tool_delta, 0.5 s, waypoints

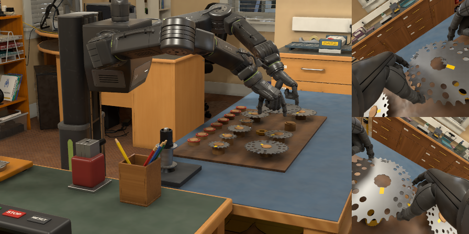R 312 453 1742, 12 97 21, 88 -1 -48, 49, tips 9 -2 104, 11 81 105, 5 37 57, -9 35 51, -18 34 46. L 375 453 1857, -11 97 -22, -88 1 48, 50, tips 12 4 104, 13 -81 105, 5 -37 62, -8 -34 55, -18 -33 50. Base. Camera 557, 0 26 97, 100 1 0

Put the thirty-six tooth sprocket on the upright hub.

R431482432503499491486t504501501i502497501m500500499r500500500l500500500 L597527474502501492484t506494500i501503501m500500501r500500501l500500500 B500500500
